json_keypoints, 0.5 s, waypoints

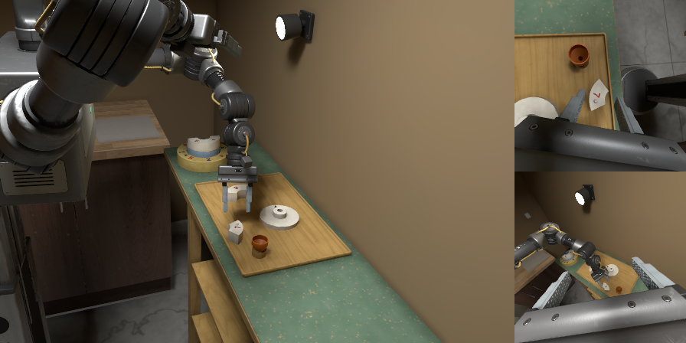R 396 -98 583, 57 66 -50, 78 -62 7, 110. L 501 50 102, -7 -42 -91, -99 16 0, 53. Base. Camera 254 -1030 797, 24 86 -46, 97 -23 6
{"right": {"points": [327.5, -177.0, 642.9, 345.2, -57.8, 578.9, 446.4, -138.8, 587.9]}, "left": {"points": [509.2, 100.0, 210.9, 465.1, 55.5, 102.1, 537.6, 43.7, 102.3]}, "base": [0.0, 0.0, 0.000]}

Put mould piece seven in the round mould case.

{"right": {"points": [327.4, -176.3, 643.0, 345.0, -57.1, 579.0, 446.3, -138.1, 588.0]}, "left": {"points": [510.4, 94.4, 146.8, 465.1, 51.1, 38.1, 537.2, 37.4, 38.3]}}
